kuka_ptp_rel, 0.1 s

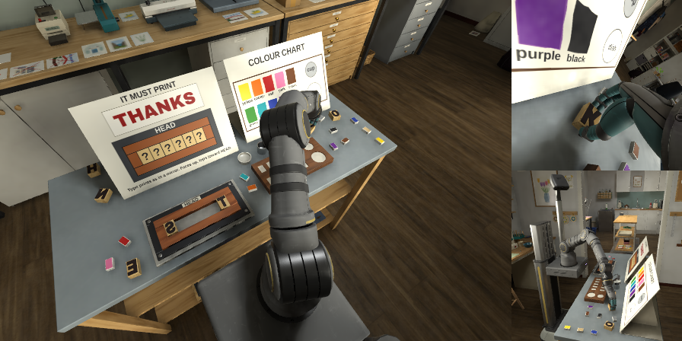R joints 22 56 -30 72 13 24 23, 498 -419 24, 0 0 -100, 40 -92 0, 39, tips 13 10 105, 17 61 105, 3 62 105. Torso joints 522. Base. Camera 4 121 666, 51 -30 -80, -50 -86 0

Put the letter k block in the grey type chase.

PTP_REL {A1 -1.49, A2 -1.45, A3 -1.62, A4 0.75, A5 -0.25, A6 1.92, A7 1.73}
GRIP(24.2)
SET_thumb({thumb_x 0.9, thumb_y 1.5, thumb_z -0.1})
SET_index({index_x 0.0, index_y -0.9, index_z 0.3})
